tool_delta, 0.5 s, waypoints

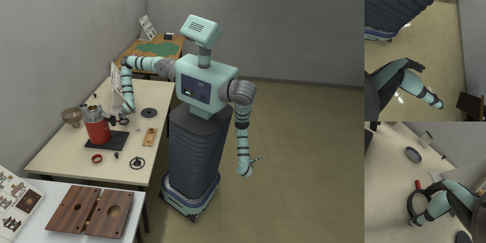R -386 902 1125, 0 100 0, -68 0 73, 72, tips 13 -3 104, 18 81 105, 3 80 105. L 550 981 868, 89 -7 46, 22 -82 -54, 81, tips 13 10 103, 18 -89 104, 3 -90 105. Base. Camera 1633, 3 62 79, 100 -5 0

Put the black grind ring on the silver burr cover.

R500499500500500498481t500516501i500491501m500493500 L500500500500500501500 B500500500
